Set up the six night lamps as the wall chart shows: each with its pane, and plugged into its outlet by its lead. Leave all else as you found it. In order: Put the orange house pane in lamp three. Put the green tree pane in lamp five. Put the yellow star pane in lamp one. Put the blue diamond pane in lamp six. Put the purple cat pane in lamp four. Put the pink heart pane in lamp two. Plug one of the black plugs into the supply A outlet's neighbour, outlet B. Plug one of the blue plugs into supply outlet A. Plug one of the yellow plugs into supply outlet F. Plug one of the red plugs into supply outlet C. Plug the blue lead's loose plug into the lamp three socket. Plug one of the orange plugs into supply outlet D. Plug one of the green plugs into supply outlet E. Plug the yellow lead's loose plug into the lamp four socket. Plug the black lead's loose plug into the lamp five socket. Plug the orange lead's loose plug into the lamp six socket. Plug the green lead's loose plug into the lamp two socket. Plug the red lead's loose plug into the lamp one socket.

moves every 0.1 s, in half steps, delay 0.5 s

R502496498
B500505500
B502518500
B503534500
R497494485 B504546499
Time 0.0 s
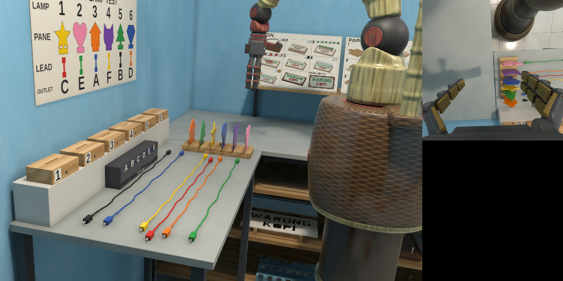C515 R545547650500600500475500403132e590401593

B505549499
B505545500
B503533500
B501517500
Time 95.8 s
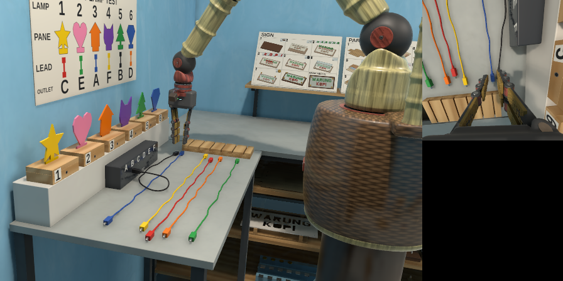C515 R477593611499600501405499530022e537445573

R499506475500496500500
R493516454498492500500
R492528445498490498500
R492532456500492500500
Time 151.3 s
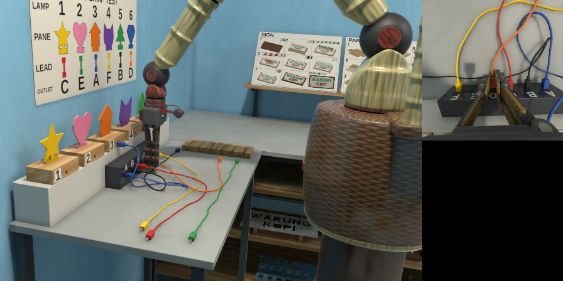C515 R458599564498600501477501403012e525449547

hold
hold
R493496503
R495496503
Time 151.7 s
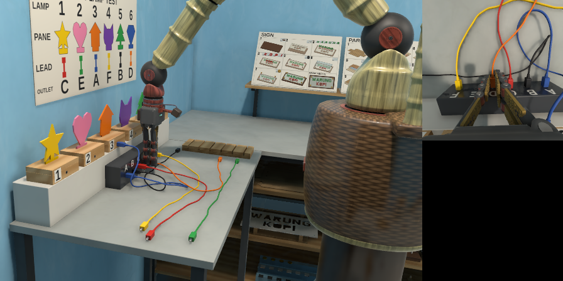C515 R456599565499600501477501403012e524451547

R500496502
R504496501
hold
R504496501
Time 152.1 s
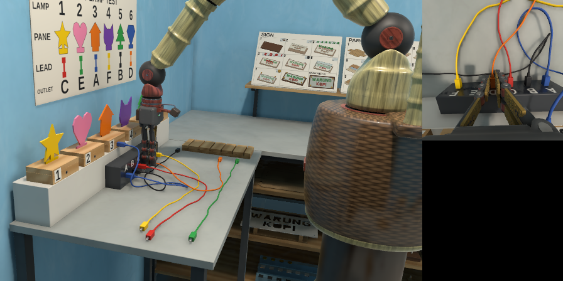C515 R456599565500600501477501403012e523451547

hold
hold
hold
hold
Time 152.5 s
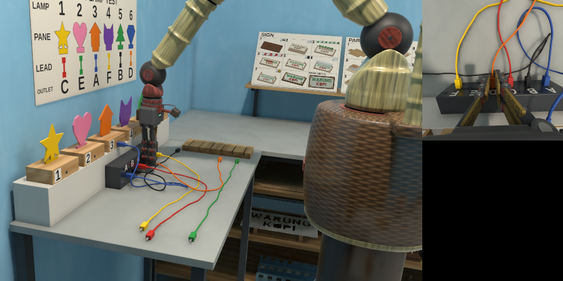C515 R456599565499600501477501403012e524450547

R506496501
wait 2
R506496499500500500514
R506496499500500500510
hold
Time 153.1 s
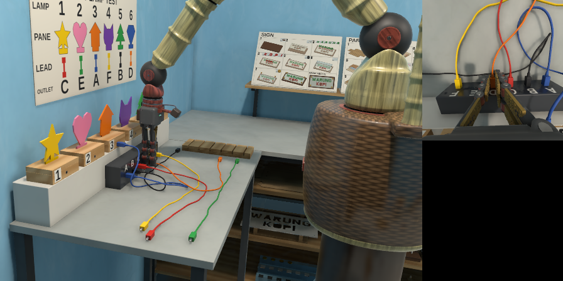C515 R456599565498600501477501403012e524450547

hold
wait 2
R500496502
hold
hold
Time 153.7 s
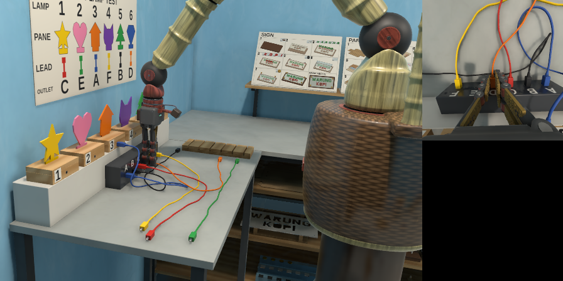C515 R456599565498600501477501403012e524449547

hold
hold
R514468503498506500500
R525442507498512500500
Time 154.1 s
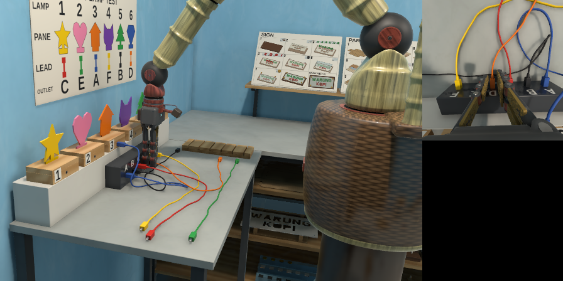C515 R457599564498600501477501403022e524449547

R538440516500522500500
R555460523500532500500
R561480531498538500500
R561488532498540498500
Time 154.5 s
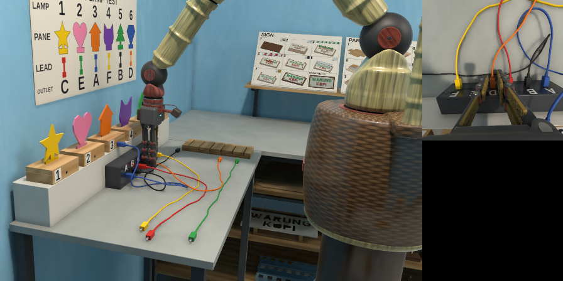C515 R457599564498600501476501403022e524449547

R563494533500538498500
R565496531500538498500
R568496530500540500500
R565496531500540500500
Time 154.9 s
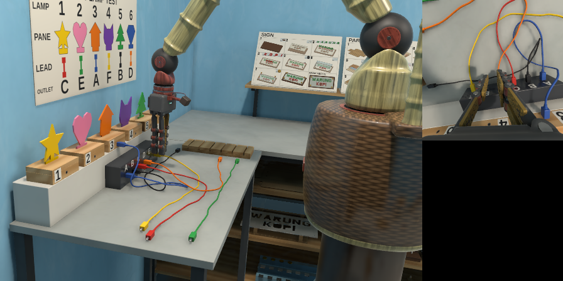C515 R465589568498600501459500409022e531439548

R565498531500538498500
R563498531498538498500
R565498531498538500500
R565496531500538500500
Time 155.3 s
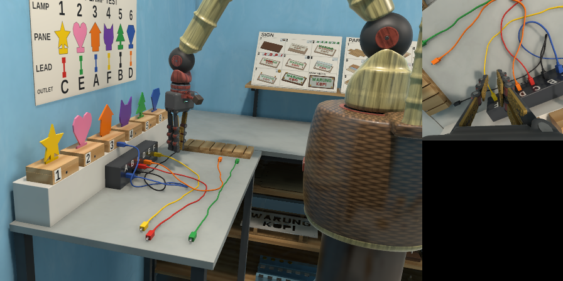C515 R478588574498600501435500424022e537434552

R565496531500538498500
R566498529500540498500
R563498531500540500500
R563498531500538500500
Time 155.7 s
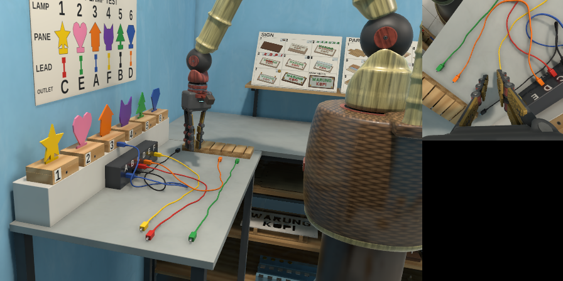C515 R492588581499600500416499446022e543431557

R566500529500538498500
R564504529500538498500
R560508528502538500500
R558514528502538500500
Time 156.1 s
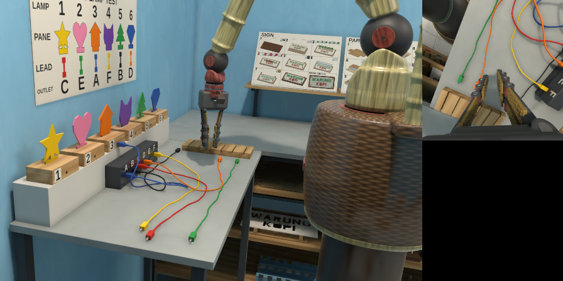C515 R506588587499600500404499472022e549427561

R551518522500534498500
R540516516500526498500
R523508509500514500500
Re490504508
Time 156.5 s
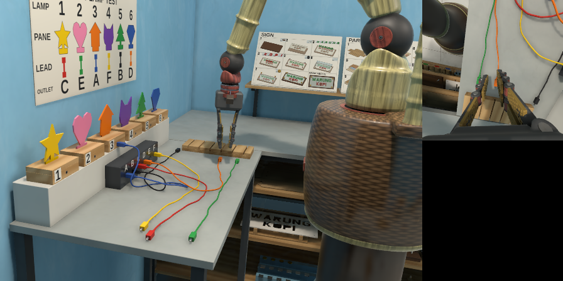C515 R519589593499600500400499500022e556426566

hold
R500498498502500498500
R500498498
R500496498500500500500
